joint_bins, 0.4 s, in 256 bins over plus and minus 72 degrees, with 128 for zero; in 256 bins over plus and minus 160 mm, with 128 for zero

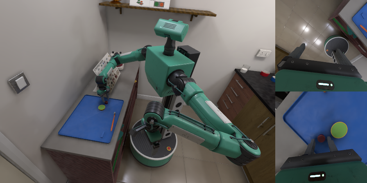R joints 52 47 -70 110 -108 85 117, 494 -192 52, -9 15 -98, 86 51 0, 43. L joints 10 87 7 127 97 -105 38, 390 449 313, 0 0 -100, 0 -100 0, 110. Torso joints 659. Base. Camera 598 732 900, -32 -71 -63, -93 36 7

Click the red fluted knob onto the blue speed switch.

128 128 127 127 128 127 125 100 128 128 128 128 128 128 128 255 128 128 128 128
